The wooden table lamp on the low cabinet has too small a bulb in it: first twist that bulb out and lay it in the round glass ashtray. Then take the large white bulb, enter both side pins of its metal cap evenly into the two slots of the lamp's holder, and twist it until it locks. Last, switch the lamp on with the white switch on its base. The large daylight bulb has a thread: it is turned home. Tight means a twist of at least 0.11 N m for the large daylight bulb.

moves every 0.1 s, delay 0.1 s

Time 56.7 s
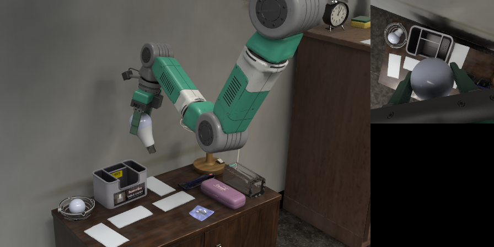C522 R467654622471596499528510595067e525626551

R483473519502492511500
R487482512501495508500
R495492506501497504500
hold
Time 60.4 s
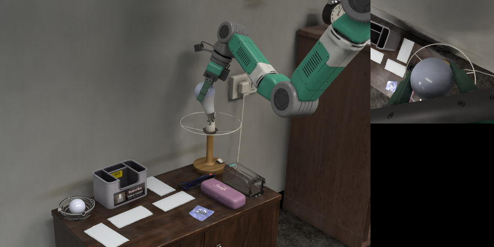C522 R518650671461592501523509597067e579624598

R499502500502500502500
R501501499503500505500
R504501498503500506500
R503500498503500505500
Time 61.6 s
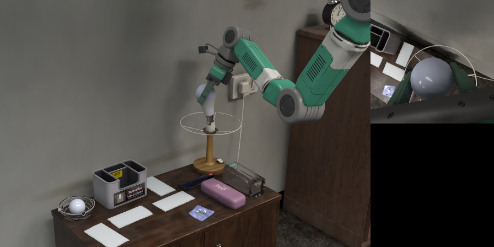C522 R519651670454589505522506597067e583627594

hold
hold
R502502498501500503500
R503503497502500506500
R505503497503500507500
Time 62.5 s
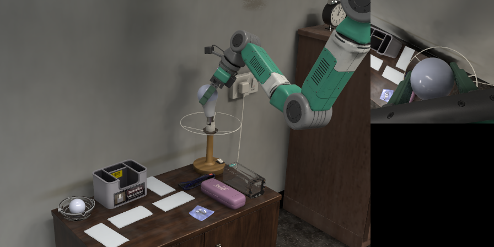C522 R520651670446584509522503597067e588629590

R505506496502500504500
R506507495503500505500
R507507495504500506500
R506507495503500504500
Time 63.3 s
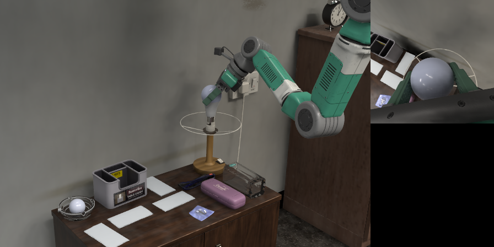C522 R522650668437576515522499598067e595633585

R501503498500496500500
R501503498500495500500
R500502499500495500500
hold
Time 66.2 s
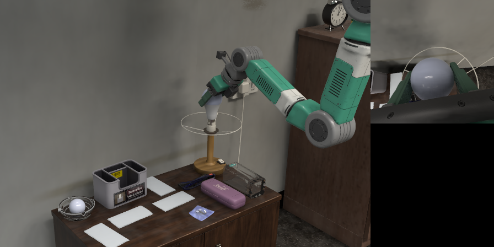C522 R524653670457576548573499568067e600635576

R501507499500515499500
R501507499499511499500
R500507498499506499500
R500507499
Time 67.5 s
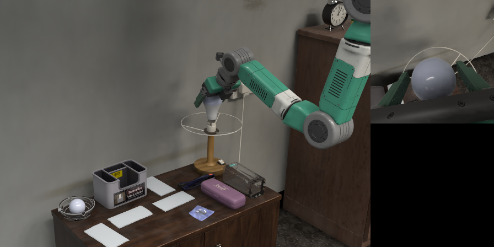C522 R524653670468576556585498552090e598635576

hold
R500500500
hold
hold
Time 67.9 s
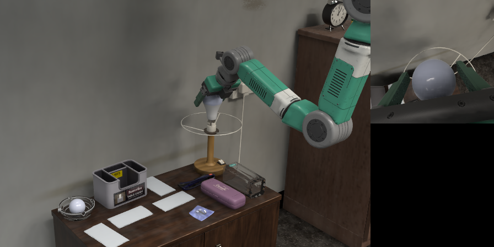C522 R525653670468577555585499552090e598635576

R500500500
R503493495
R508482487
R513473479500499500497
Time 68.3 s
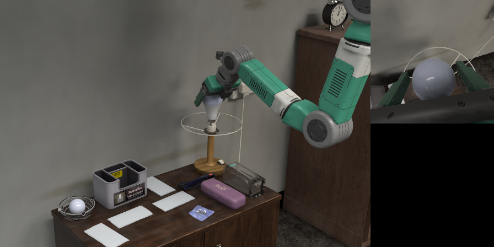C522 R525651669467577555585499552090e599635575

R517470475501497500500
R521481479501493501488
R525500486502487502500
R528517493503482502488
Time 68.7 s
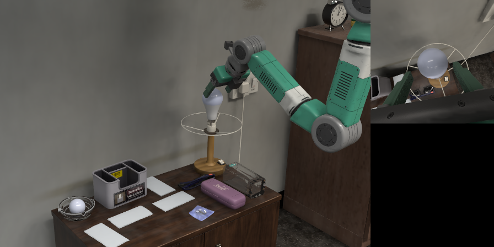C522 R531642661464576554583499556075e605636572

R528524496503481502500
R526525497503481503488
R524525497502481504500
R524526498502480504489
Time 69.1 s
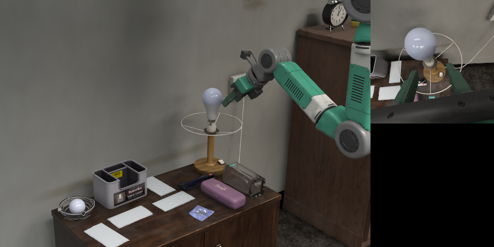C522 R543651658447572544563499578051e621636563

R523527499502481504500e516498495
R520528502502481504489e509499500
R517532504501480504500
R513534508501480504490
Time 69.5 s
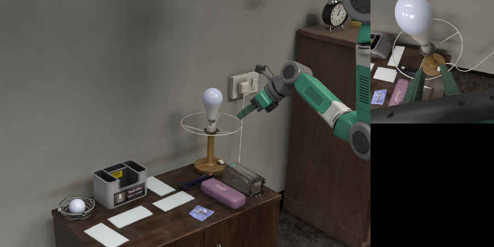C522 R552663658433568529540500592029e624636563

R508536511501481504500
R504540515501481503491
R500544519501481503500
R493545521501482504496
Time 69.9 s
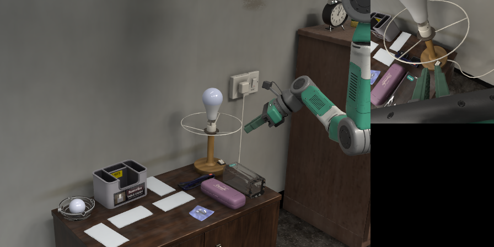C522 R556678663423563510514500599010e611636574

R485544519500483503500
R477539513500485502495
R469532507500489501500
R466525501500494500500
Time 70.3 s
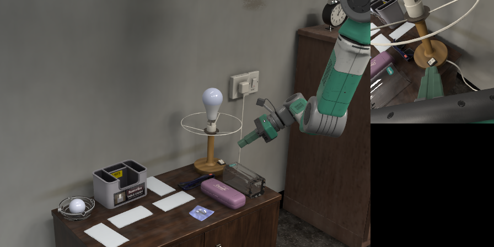C522 R548695670419558493491500600000e595630595

R467518496
R475510496
R487505497
R498502500500500499500
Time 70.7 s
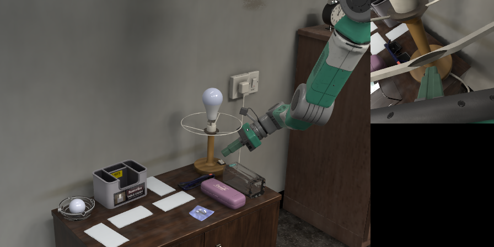C522 R537701669419558490487500599000e592628598

hold
R501500500
R499500500
R495503499
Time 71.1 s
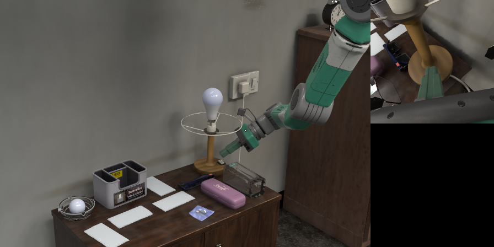C522 R536701670420559490487500599000e591628599

R492506498
R493508499
R498508499
R501505500
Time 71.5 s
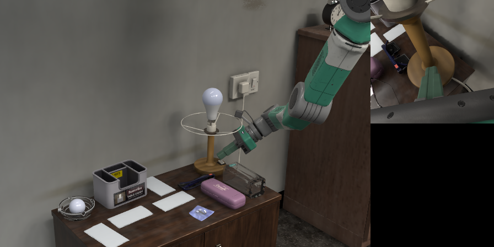C522 R534704669420559490487500599000e591627600

hold
hold
R510490501500500500510
R522480502500500500536
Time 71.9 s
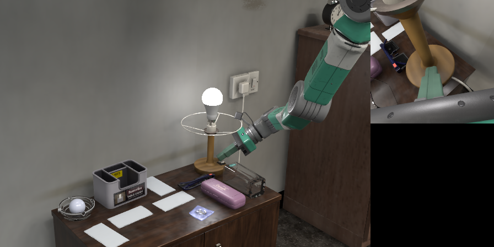C522 R534704669420559490487500599000e591627600

R537477504
R545479505500500500536
R548480507
R547481506500500500523
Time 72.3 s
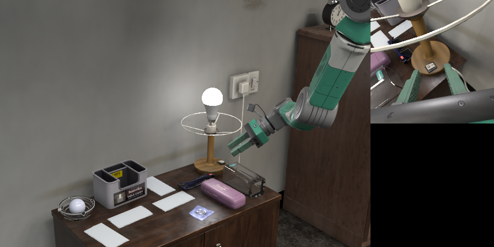C522 R549695671420559490487500599065e597630595

R538485505
R528489503
R514494502
R505498501
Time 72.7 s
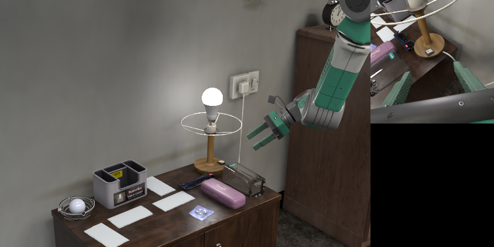C522 R563690672420559490488500599080e600630596

hold
hold
hold
hold
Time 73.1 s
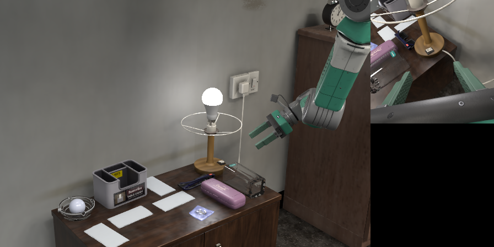C522 R564690673420559490487500599080e600630596

hold
hold
hold
hold
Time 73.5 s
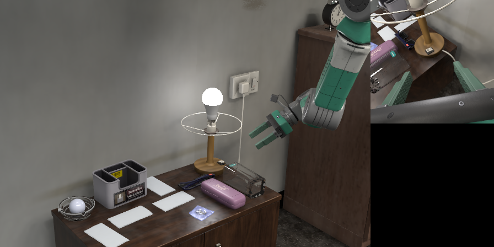C522 R564690673420559490487500599080e600630596

hold
hold
hold
hold
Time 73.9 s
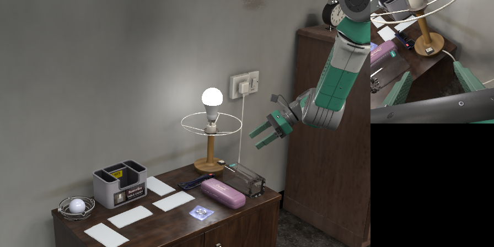C522 R564690673420559490487500599080e600630596

done
